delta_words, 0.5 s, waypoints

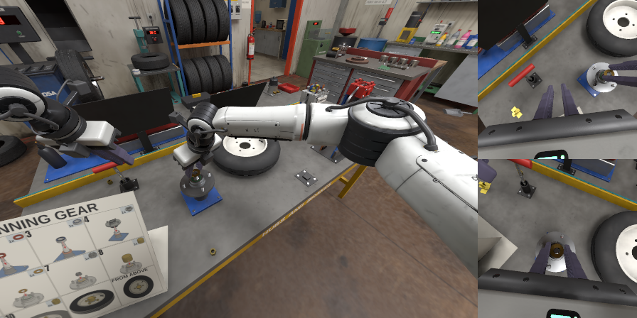R -157 407 381, -32 90 28, 66 0 76, 35. L -341 326 345, -1 91 42, 100 1 0, 20. Base. Head 0 43. Camera 1365, 0 68 73, 100 0 0

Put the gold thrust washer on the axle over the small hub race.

R down 13 close 10 L right 0 B500500500
